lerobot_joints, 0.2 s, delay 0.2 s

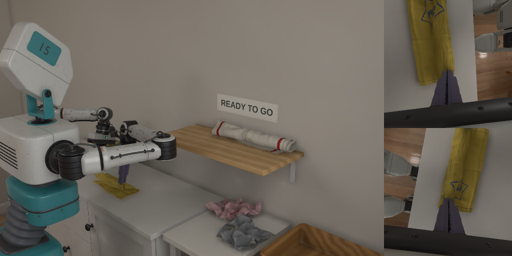R joints 91 24 -91 105 -84 77 -12, 396 1 117, -6 23 -97, 100 4 -5, 2. L joints 86 46 -86 99 -77 98 -33, 406 205 117, -27 -8 -96, -96 -3 27, 2. Torso joints 303. Base. Camera -529 -1360 839, 68 68 -29, 71 -71 -1
{"right_j1.pos": 90.8, "right_j2.pos": 24.3, "right_j3.pos": -90.9, "right_j4.pos": 104.6, "right_j5.pos": -83.8, "right_j6.pos": 76.8, "right_j7.pos": -12.4, "right_grip.pos": 1, "left_j1.pos": 86.4, "left_j2.pos": 46.4, "left_j3.pos": -85.7, "left_j4.pos": 99.2, "left_j5.pos": -76.9, "left_j6.pos": 97.7, "left_j7.pos": -33.5, "left_grip.pos": 2, "t1.pos": 303.5, "forward.pos": 0.0, "left.pos": 0.0, "turn_left.pos": 0.0}

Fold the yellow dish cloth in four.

{"right_j1.pos": 87.4, "right_j2.pos": 24.7, "right_j3.pos": -94.1, "right_j4.pos": 106.8, "right_j5.pos": -90.2, "right_j6.pos": 72.8, "right_j7.pos": -10.5, "right_grip.pos": 0, "left_j1.pos": 82.1, "left_j2.pos": 46.5, "left_j3.pos": -87.5, "left_j4.pos": 99.6, "left_j5.pos": -80.7, "left_j6.pos": 93.6, "left_j7.pos": -34.7, "left_grip.pos": 3, "t1.pos": 303.6, "forward.pos": 0.1, "left.pos": -0.1, "turn_left.pos": 0.0}
